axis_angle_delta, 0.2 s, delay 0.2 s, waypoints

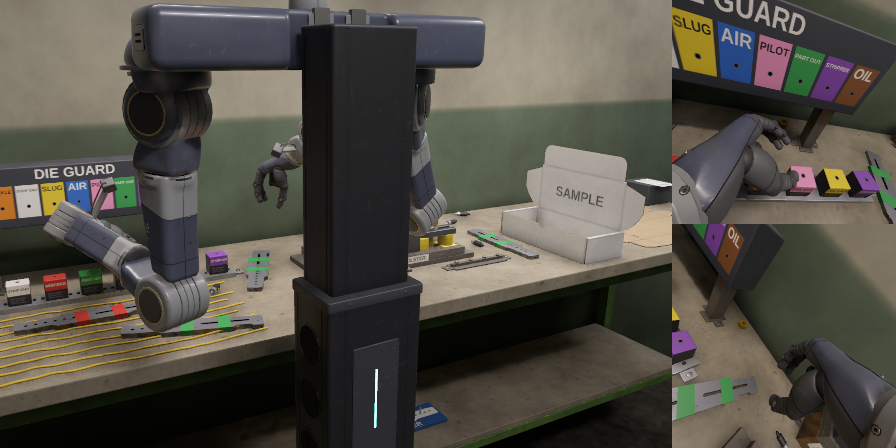R 538 -156 158, 17 1 -99, 91 39 16, 41, tips 15 19 124, 24 75 126, 6 75 125, -10 40 66, -22 39 60. L 507 192 96, 19 -77 -62, -98 -21 -3, 41, tips 15 -19 124, 24 -75 125, 6 -75 125, -10 -40 66, -21 -39 60. Base. Camera -842 459 518, 83 -49 -27, -50 -86 1

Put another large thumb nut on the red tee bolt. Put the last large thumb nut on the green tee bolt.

right position: 7.8 10.9 -6.0; rotation: -0.11 -0.15 0.98 17.5; gripper: 4.2; thumb: 0.0 0.0 0.0; index: 0.0 0.1 0.0; middle: 0.0 0.0 0.0; ring: 0.0 0.0 0.0; little: 0.0 0.0 0.0
left position: 7.6 0.5 -3.2; rotation: -0.84 -0.27 0.47 5.3; gripper: 4.1; thumb: 0.0 0.0 0.0; index: 0.0 0.0 0.0; middle: -0.1 0.1 0.0; ring: 0.0 0.0 0.0; little: 0.0 0.0 0.0
base: 0.0 0.0 0.0
